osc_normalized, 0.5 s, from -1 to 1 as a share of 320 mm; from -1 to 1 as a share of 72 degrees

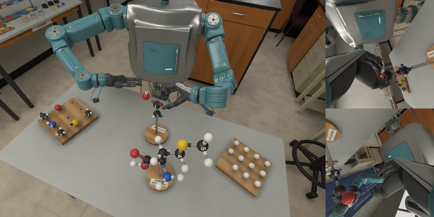R 388 -85 260, 22 96 19, -85 29 -45, 43, tips 15 18 125, 23 75 126, 7 76 126. L 479 48 265, 21 -79 -57, 95 31 -7, 43, tips 15 -17 125, 24 -76 126, 6 -76 125. Base. Camera 951 66 779, -64 -3 -77, -10 99 5

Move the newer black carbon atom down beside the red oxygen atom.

[0.000, 0.000, 0.000, 0.000, 0.000, 0.000, 0.10, 0.000, 0.000, 0.000, 0.000, 0.000, 0.000, 0.000, 0.000, 0.000, 0.006, -0.022, -0.019, 0.000, 0.000, -0.004, 0.10, 0.000, 0.000, 0.000, 0.000, 0.000, 0.000, 0.000, 0.000, 0.000, 0.000, 0.000, 0.000]
